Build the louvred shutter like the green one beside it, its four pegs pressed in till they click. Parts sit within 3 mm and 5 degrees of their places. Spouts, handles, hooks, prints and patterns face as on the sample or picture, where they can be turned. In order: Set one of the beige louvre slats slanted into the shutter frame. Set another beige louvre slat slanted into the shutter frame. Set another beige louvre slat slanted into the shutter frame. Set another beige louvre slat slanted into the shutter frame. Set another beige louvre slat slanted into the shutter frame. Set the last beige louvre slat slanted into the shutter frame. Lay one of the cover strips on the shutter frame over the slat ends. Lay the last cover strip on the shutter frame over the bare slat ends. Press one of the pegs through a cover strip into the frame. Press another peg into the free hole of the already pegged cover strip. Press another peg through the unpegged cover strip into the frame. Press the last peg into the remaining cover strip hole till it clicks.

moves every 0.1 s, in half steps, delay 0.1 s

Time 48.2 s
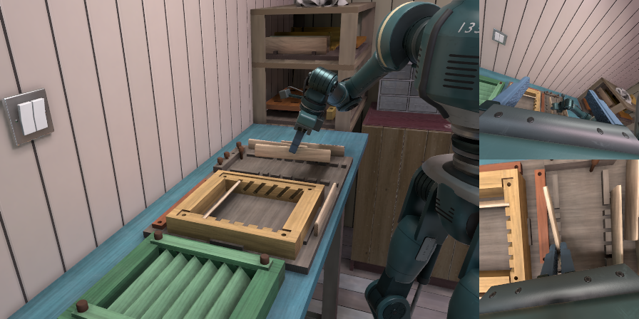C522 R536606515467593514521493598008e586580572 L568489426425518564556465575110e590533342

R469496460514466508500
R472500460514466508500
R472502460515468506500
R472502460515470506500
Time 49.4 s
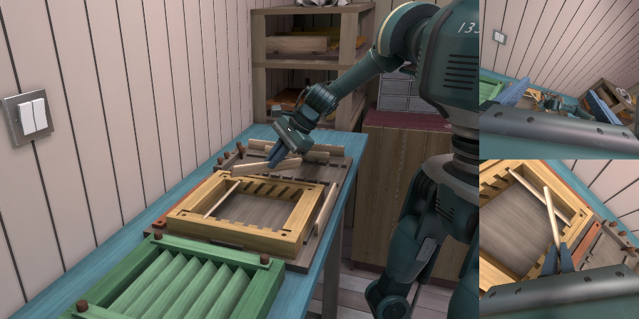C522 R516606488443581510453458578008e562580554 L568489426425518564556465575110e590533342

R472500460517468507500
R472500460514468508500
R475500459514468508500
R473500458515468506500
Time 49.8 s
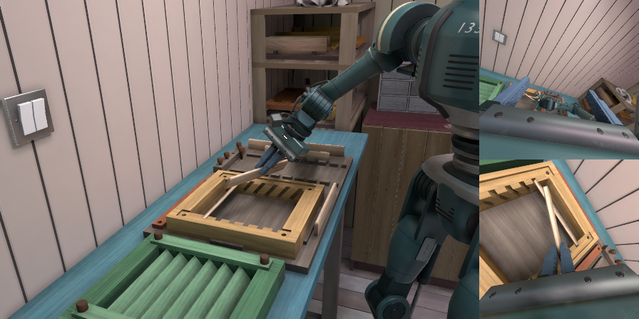C522 R510606480438578505440448561008e558579550 L568489426425518564556465575110e590533342

R473502458515468506500
R475506462514470508500
R478510465512472507500
R483518473509478505500
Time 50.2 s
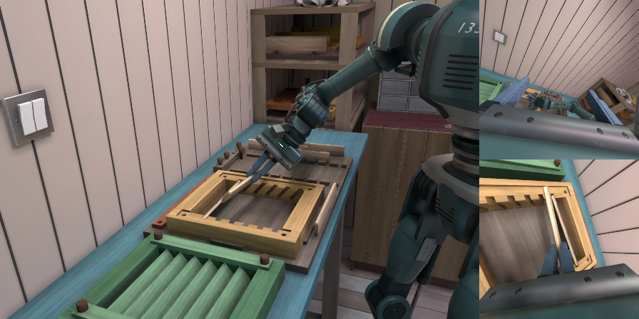C522 R504607472434575498431439539008e554577546 L568489426425518564556465575110e590533342

R488522480507486504500
R494520490504492502500
R496512498
R502506501
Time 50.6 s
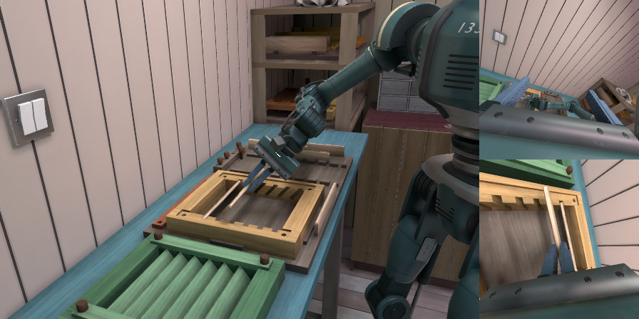C522 R502612468432574494429437530008e553577544 L568489426425518564556465575110e590533342

R502502501
hold
hold
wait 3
R494510503502500501500
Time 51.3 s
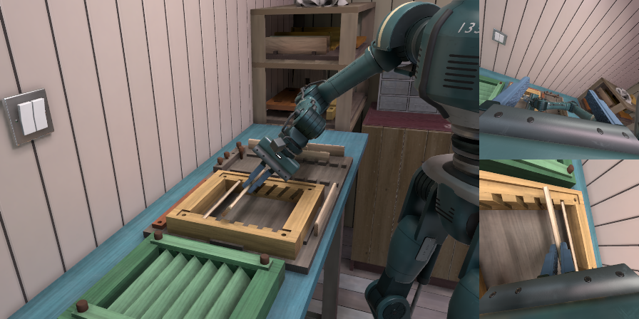C522 R502612468433574494429437530008e553577544 L568489426425518564556465575110e590533342

R485520508501500503500
R482524508501500503500
R482522508
R483522507
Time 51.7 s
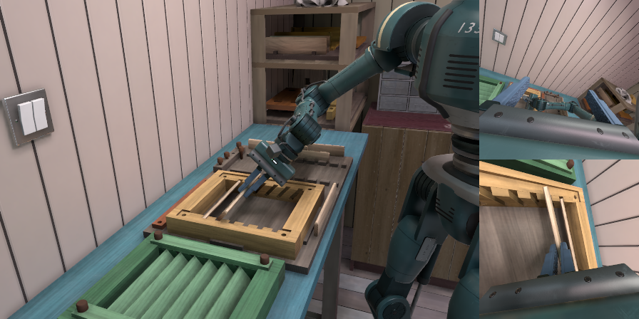C522 R499616470431573495430435529008e554577545 L568489426425518564556465575110e590533342

R484524509
R484524509
R485522508
R488516505
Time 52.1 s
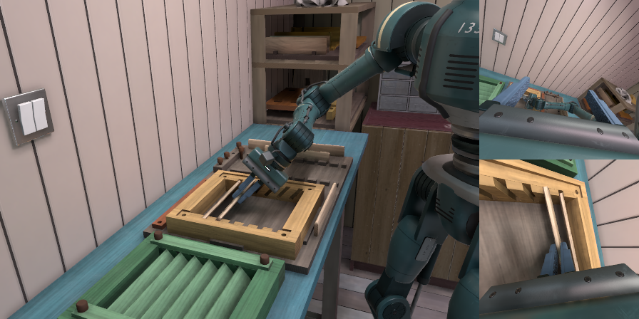C522 R495621471431573495430435529008e555578545 L568489426425518564556465575110e590533342

R492510502
R497504501
hold
hold
R500500500500500500510
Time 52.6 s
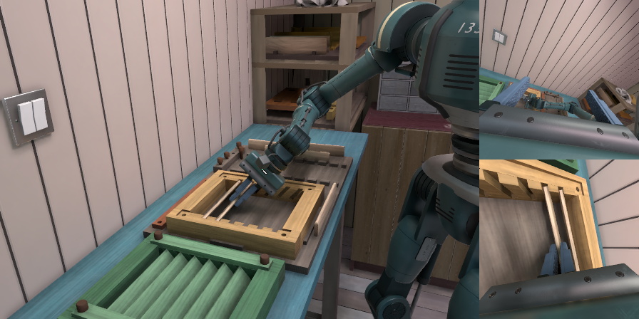C522 R494623472431573495430436530008e555578545 L568489426425518564556465575110e590533342

R500500500500500500507
hold
hold
R506490497
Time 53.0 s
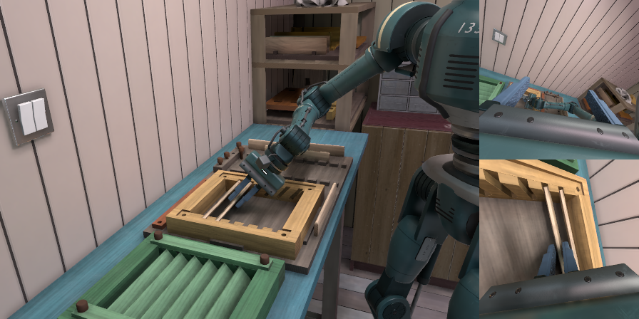C522 R494623472432573495429436529015e555578545 L568489426425518564556465575110e590533342

R521474491
R537460499496506498500
R548456521490518497500
R550466543487526495512
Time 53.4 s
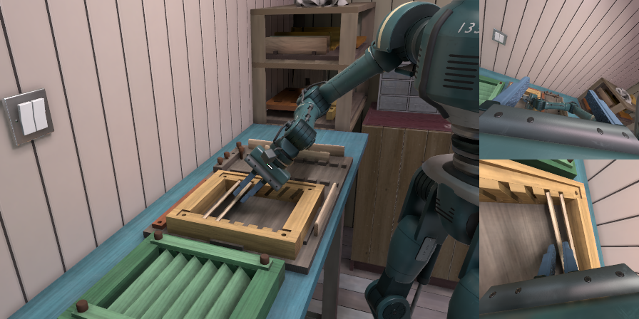C522 R500617472432573496430437533015e556578547 L568489426425518564556465575110e590533342

R542480557485530494500
R535492562486532492500
R531496565486534492500
R530496566485534494500
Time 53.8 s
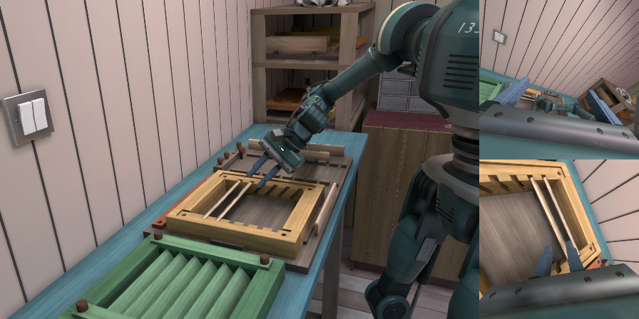C522 R509612484435576504438445555027e562579555 L568489426425518564556465575110e590533342

R532496567483532493500
R533498566483532493500
R531498565485532494500
R531496565485532494500
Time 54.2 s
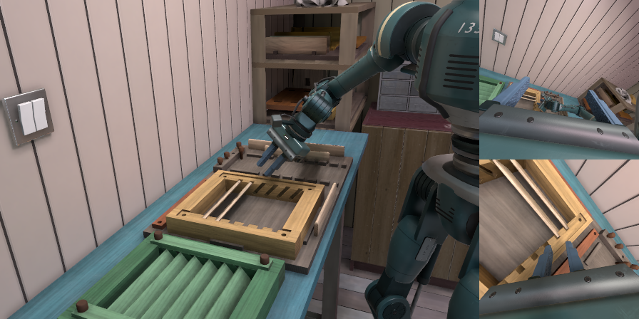C522 R516611499441580510452455575027e570576566 L568489426425518564556465575110e590533342

R531496565485532494500
R532496563485532494500e531464548
R532496563483532493500
R532496563483532493500
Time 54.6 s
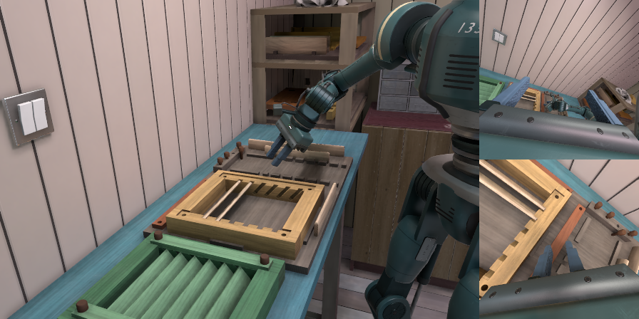C522 R522610511446583514468465588027e575571574 L568489426425518564556465575110e590533342

R534498564486532492500
R533498566486532492500
R531496565483532493500
R532496563483532493500
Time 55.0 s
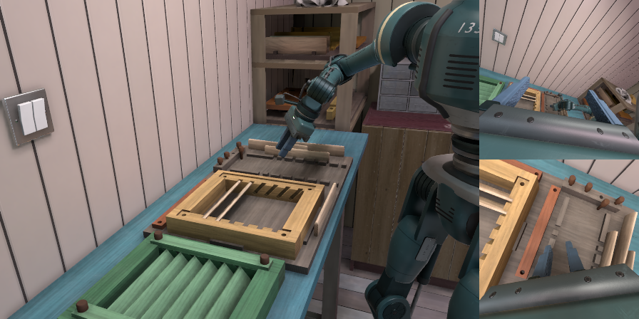C522 R530609527455588516493478597027e585553588 L568489426425518564556465575110e590533342

R533494561485532494500
R531494560485530494500
R531496560483530493500
R533500561483530493500e516364488
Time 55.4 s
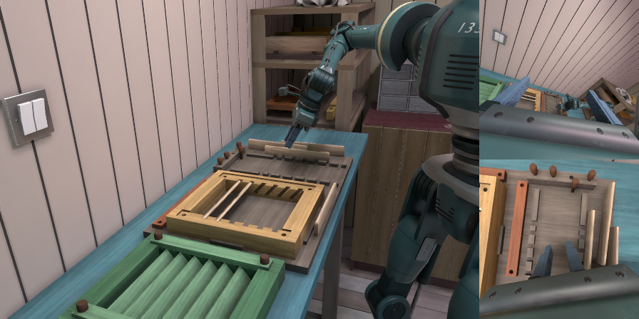C522 R537608540463592516516490598027e588521592 L568489426425518564556465575110e590533342

R530504557485530494500e521400486
R523512549488526493500
R517524536491518495500
R511526522495510497500
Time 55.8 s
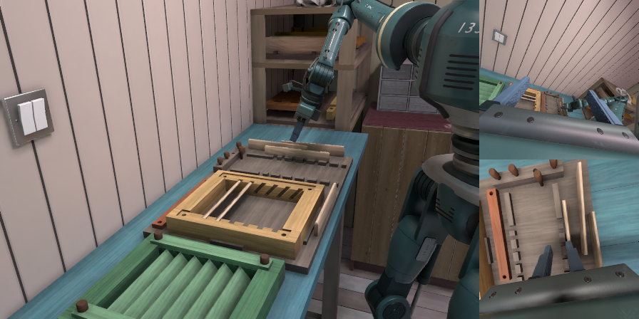C522 R543610552470595513536498593027e592507589 L568489426425518564556465575110e590533342

R505518507
R502510501
hold
hold
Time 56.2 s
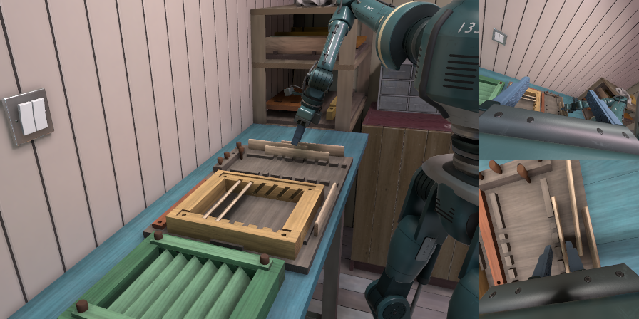C522 R544613553471595513539499592027e591508590 L568489426425518564556465575110e590533342

hold
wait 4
R503518499
R504536497501502498500
R503540499
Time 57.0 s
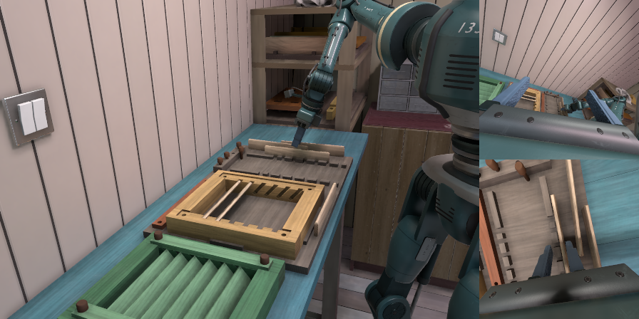C522 R545616553472595513539499592027e591510590 L568489426425518564556465575110e590533342

R500532500
R501522498
R501512498
hold
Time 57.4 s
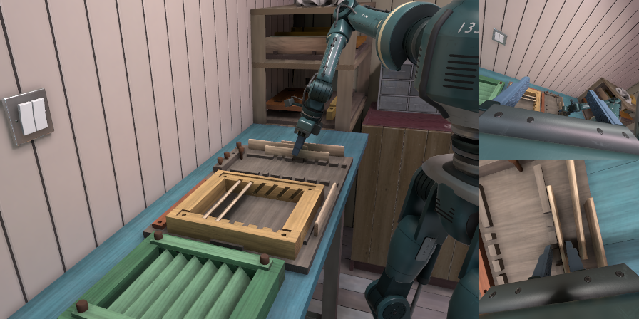C522 R545622553472595513539499592027e590518592 L568489426425518564556465575110e590533342

hold
R500500500500500500473
hold
hold
